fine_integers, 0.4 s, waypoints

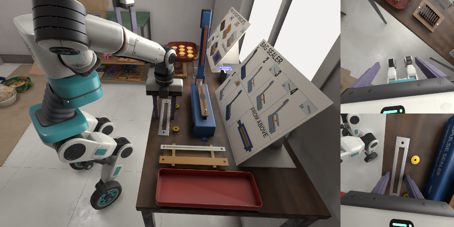R 235 -453 12, 0 0 -100, 72 -70 0, 54. L 373 6 210, 0 0 -100, 0 -100 0, 128. Base. Camera -115 -870 504, 51 55 -66, 74 -67 1
23513,-45341,1202,-28944,-12201,2,5420,37280,620,21000,31410,4,0,12800,0,0,0

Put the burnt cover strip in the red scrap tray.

24988,-46222,8174,-28926,-12202,-31,5421,37285,608,21005,31411,4,0,12800,-14,-1,-3
